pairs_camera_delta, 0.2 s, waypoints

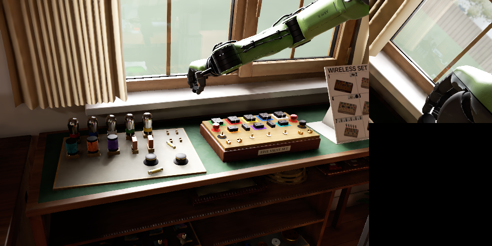R 40 -120 1069, -9 65 75, -44 -71 56, 19, tips 15 30 124, 24 64 125, 6 64 125, -10 43 56. Base. Camera 569, 3 -90 -43

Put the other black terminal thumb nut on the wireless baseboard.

position x=-2 y=+1 z=+0 rotation rx=+0.0 ry=+0.1 rz=-0.1 grip=-15 thumb thumb_x=+1 thumb_y=+13 thumb_z=-4 index index_x=-1 index_y=-6 index_z=-2 middle middle_x=+0 middle_y=-7 middle_z=-3 ring ring_x=+0 ring_y=+0 ring_z=+0 | base forward=-34 left=+0 turn_left=+0.0
